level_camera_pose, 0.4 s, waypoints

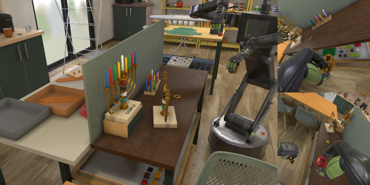R 567 372 1662, 13 99 -8, -58 1 -81, 16, tips 16 25 124, 16 68 125, 7 45 63, -10 43 56, -22 42 51. L 655 606 1556, -3 100 0, 98 3 20, 15, tips 15 -30 125, 21 -60 125, 4 -60 125, -12 -54 121, -28 -57 110. Base. Camera 1542, 0 45 89, 100 0 0
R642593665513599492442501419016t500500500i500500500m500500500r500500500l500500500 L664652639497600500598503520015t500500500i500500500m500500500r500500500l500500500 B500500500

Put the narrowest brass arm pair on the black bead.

R642593666513599492442501419001t501516496i502483495 L664651639497600500598503520000t503470488i499518492m501510496r500503499l500499500 B510506497
